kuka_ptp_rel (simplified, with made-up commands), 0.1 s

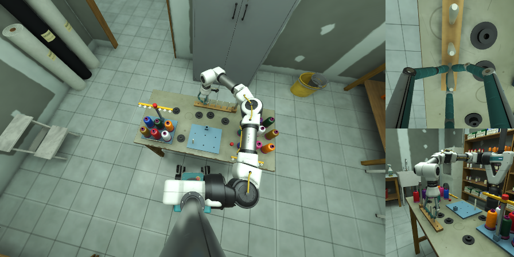R joints 96 17 -113 51 -73 75 69, 692 -76 59, 0 0 -100, -80 60 0, 7, tips 0 -8 199, 9 6 199, -9 4 199. Torso joints 336. Base. Camera 76 -4 1035, 36 1 -93, 3 -100 0

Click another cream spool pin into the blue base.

PTP_REL {A1 1.32, A2 0.95, A3 0.23, A4 2.23, A5 0.00, A6 0.67, A7 1.15}
GRIP(0.0)
